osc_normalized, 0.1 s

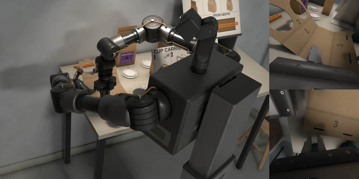R 483 20 47, -17 6 -98, 7 -99 -7, 19. L 614 -20 16, -8 -88 -47, -100 10 -2, 0. Base. Camera -492 1005 1191, 50 -62 -60, -71 -70 12

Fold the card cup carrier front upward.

[0.026, -0.008, 0.035, -0.024, -0.065, -0.003, 0.64, 0.000, 0.000, 0.000, 0.000, 0.000, 0.000, 1.00, 0.000, 0.000, 0.000]
